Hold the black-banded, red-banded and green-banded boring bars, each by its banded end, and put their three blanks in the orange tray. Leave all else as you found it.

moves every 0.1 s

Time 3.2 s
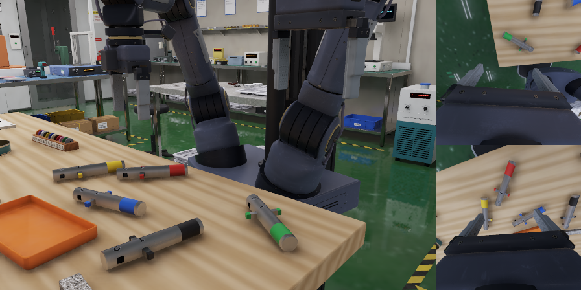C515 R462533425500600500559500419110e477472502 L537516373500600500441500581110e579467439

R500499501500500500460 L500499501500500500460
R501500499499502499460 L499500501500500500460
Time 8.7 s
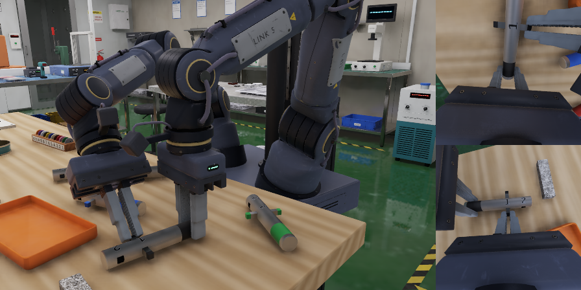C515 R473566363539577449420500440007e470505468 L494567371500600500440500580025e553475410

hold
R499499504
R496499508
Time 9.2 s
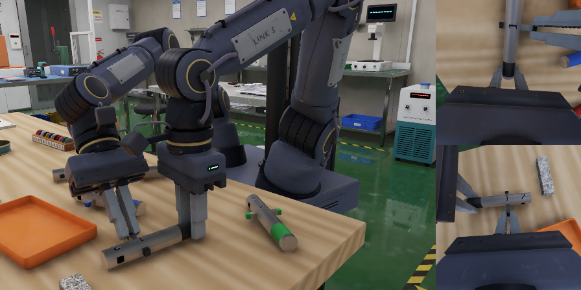C515 R472566366539577449420500440007e469502470 L494567371500600500440500580025e553475410

R487499519
R489499516
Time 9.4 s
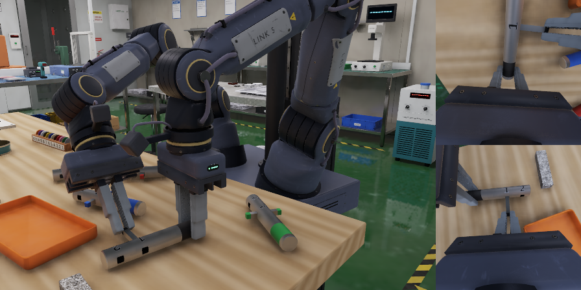C515 R469566370539577449420500440007e467500473 L494567371500600500440500580025e553475410

R492499512500499500500
R494497509
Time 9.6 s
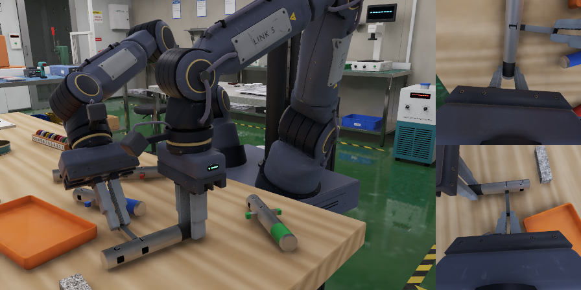C515 R467566372539577449420500439007e465498475 L494567371500600500440500580025e553475410

R496491506
R498482503
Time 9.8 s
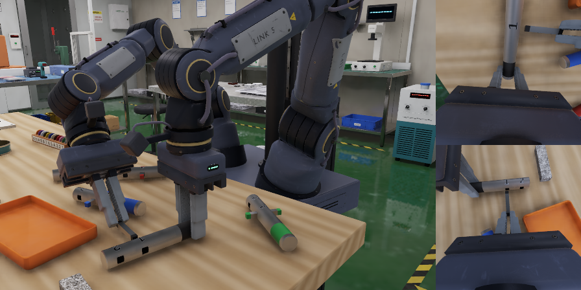C515 R466564374539577449421500439007e465497476 L494567371500600500440500580025e553475410

R499472502
R500468502
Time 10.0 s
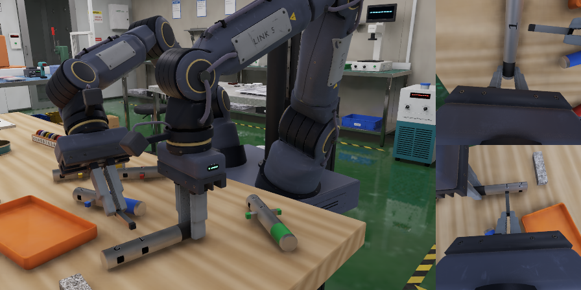C515 R466559374539577449421500439007e466496477 L494567371500600500440500580025e553475410

R501478501
R501492501
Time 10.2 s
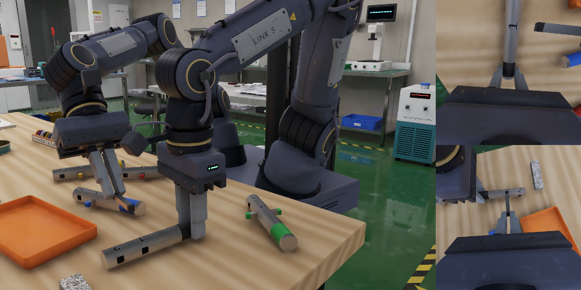C515 R466554374539577449421500439007e467494477 L494567371500600500440500580025e553475410

R500499501
hold
L500499501500500500515
hold
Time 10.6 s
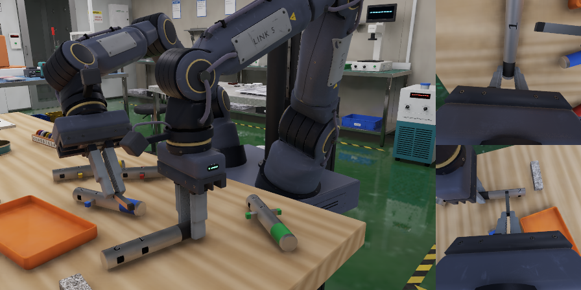C515 R466553374539577449421500439007e467494477 L494567371500600500440500580025e553475410

hold
hold
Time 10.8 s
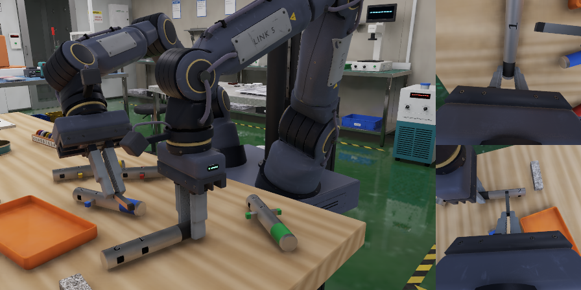C515 R466553374539577449421500439007e467494477 L494567371500600500440500580025e553475410

hold
hold
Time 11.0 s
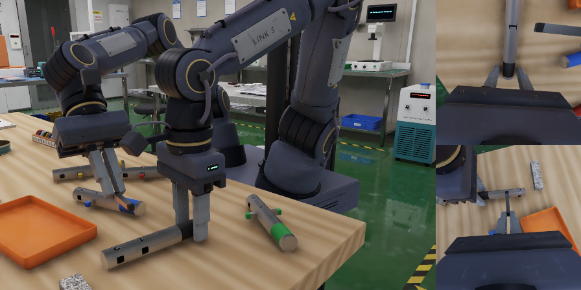C515 R466554374539577449421500439007e467494477 L494567370500600500440500580040e553475410

R499499501 L501498502
R490500501500503500500 L501492502
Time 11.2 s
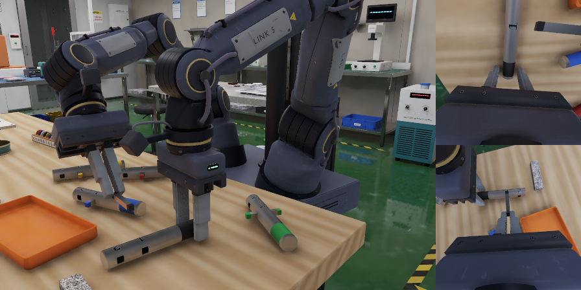C515 R465554374539577449420500439007e466494477 L494567371500600500440500580040e553475410

R478502500501506501500 L500484503
R463503498503509502500 L498477511500502500500
